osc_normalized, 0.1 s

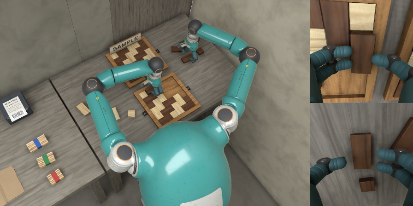R 575 -311 33, 0 0 -100, 99 13 0, 44, tips 0 -31 130, 12 30 131, -12 30 131. L 449 -47 32, 7 1 -100, 98 21 7, 28, tips 0 24 130, 12 -21 131, -12 -21 131. Base. Camera -292 314 1423, 42 -22 -88, -37 -93 5

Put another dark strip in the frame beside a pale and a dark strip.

[0.000, 0.000, 0.000, 0.000, 0.000, 0.000, 0.29, 0.000, 0.000, 0.000, 0.000, 0.000, 0.000, 0.000, 0.000, 0.000, -0.007, -0.002, -0.008, 0.000, 0.000, 0.000, 0.79, 0.000, 0.000, 0.000, 0.000, 0.000, 0.000, 0.000, 0.000, 0.000, 0.000, 0.000, 0.000]
